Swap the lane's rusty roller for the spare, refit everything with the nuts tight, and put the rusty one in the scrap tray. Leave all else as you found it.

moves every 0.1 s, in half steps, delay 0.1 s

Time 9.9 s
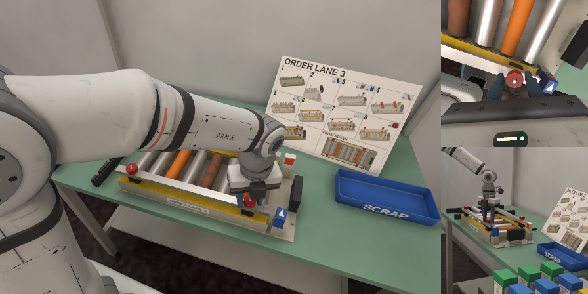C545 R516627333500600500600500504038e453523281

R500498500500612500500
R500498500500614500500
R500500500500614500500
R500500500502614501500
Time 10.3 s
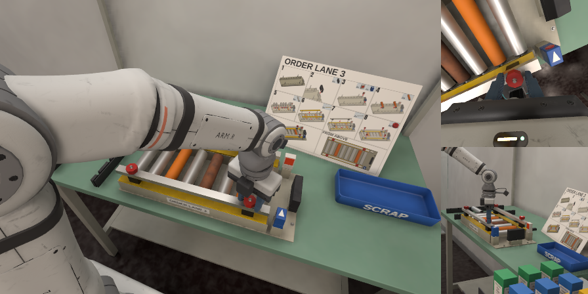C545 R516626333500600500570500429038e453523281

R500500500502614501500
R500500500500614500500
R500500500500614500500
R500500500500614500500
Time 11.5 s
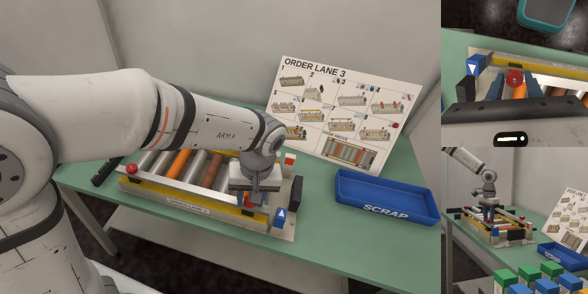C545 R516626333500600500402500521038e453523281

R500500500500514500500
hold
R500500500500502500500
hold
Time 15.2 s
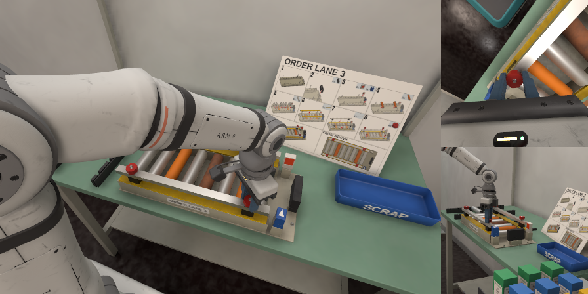C545 R516626333500600500455500590029e453523281

hold
R499500502500508500500
R499500502500546500500
R500500500500588500500
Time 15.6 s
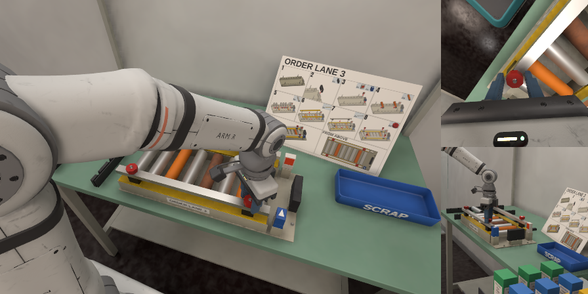C545 R516626333500600500468500595038e453523281

R500498500501610498500
R500498500500614500500
R500500500500614500500
R502500501500612500500
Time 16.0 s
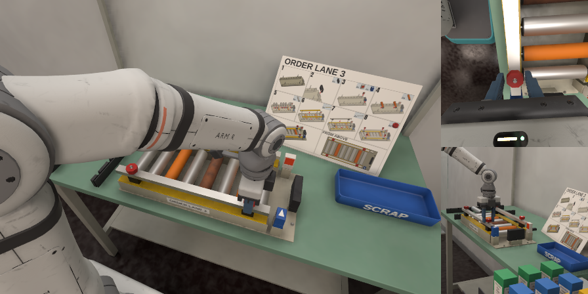C545 R516626333500600500538500593038e453523280

R500500500500612500500
R500500500500614500500
R500500500500614500500
R500500500500614500500
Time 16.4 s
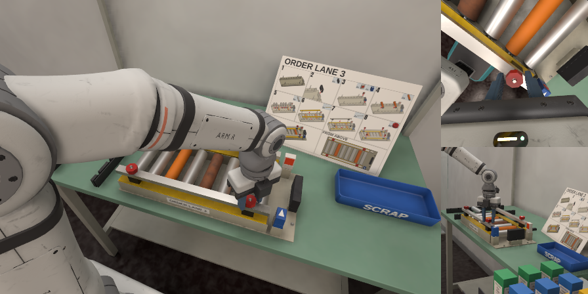C545 R516626333500600500597500525038e453523281

R500500500500614500500
R500500500500614500500
R500500500500614500500
R500498500500614500500
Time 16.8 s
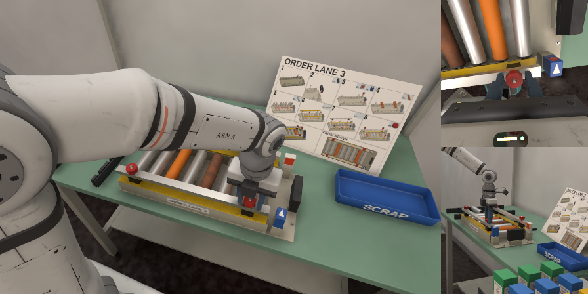C545 R516626333500600500589500454038e453523281

R500498500500612500500
R500500500500612500500
R498500499500614500500
R500500500500614500500
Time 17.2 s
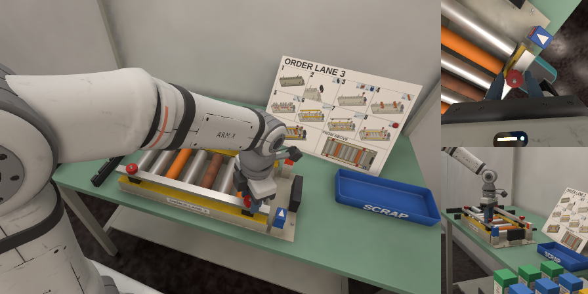C545 R516626333500600500526500403038e453523281

R500500500501614498500
R500500500501614498500
R498500499502614501500
R500500500502614501500
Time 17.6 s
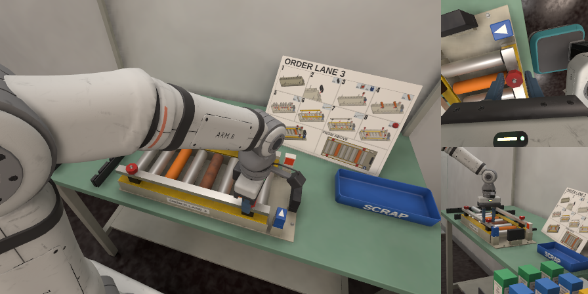C545 R515626333500600500437500422038e453523281

R502500501500614500500
R500498500500612500500
R500500500500612500500
R500500500500608500500
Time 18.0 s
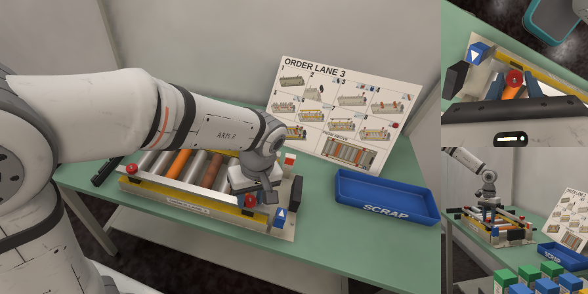C545 R516626333500600500401500484038e453523281

R500500500500576500500
R500500500500540500461
R498500499500516500500
R500500500
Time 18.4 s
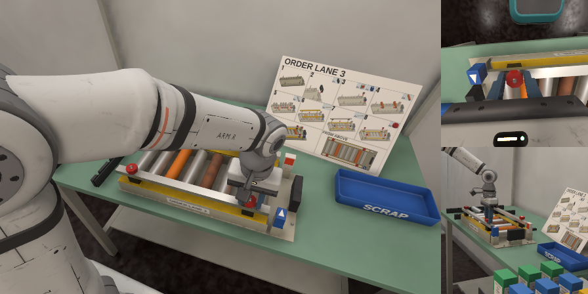C545 R516626333500600500405500531030e453523281

hold
hold
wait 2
R500498500500454500500
R500498500500408500500
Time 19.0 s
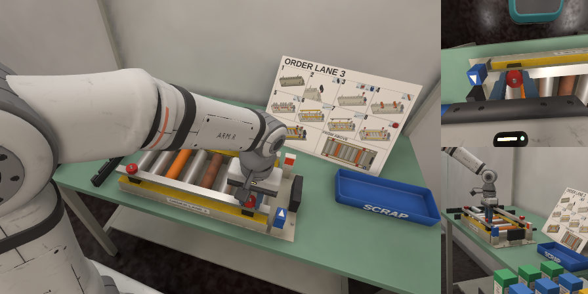C545 R516626333500600500404500529028e453523281

R500498500500388500500
R500498500500386500500
R500498500500386500500
R500498500500386500500
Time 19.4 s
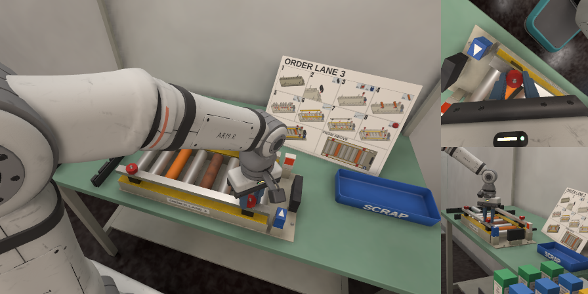C545 R516626333500600500413500450028e453523281

R500498500500386500500
R500498500500386500500
R500498500500386500500
R500498500500386500500
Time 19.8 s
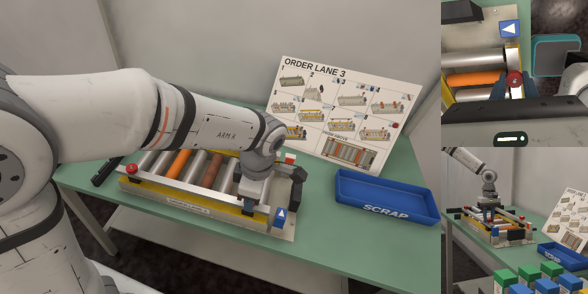C545 R516626333500600500489500401028e453523281

R500498500500386500500
R500498500500386500500
R500498500500386500500
R500498500500386500500
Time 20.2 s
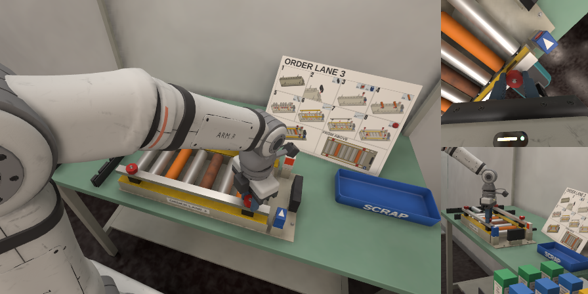C545 R516626333500600500558500419028e453523281

R500498500500386500500
R500498500500386500500
R501498498500386500500
R501498498500386500500
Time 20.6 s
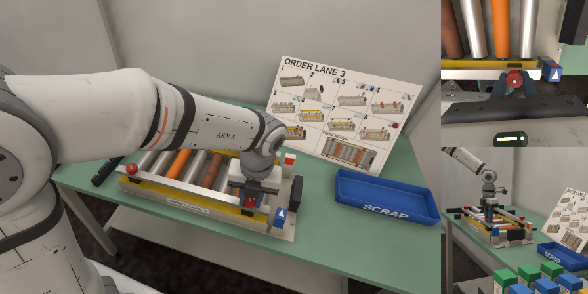C545 R516626333500600500600500499028e453523281

R501498498500386500500
R501498498500386500500
R501498498500386500500
R501498498498386499500
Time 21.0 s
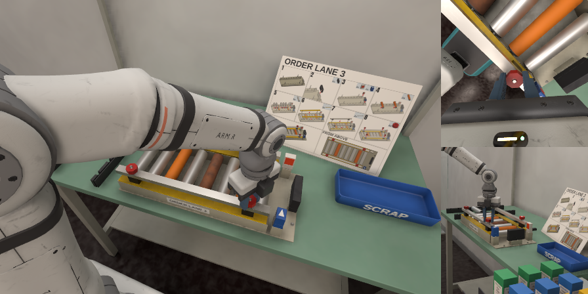C545 R516626333500600500568500574028e453523281

R501498498498386499500
R501498498500386500500
R501498498500386500500
R501498498498392499500
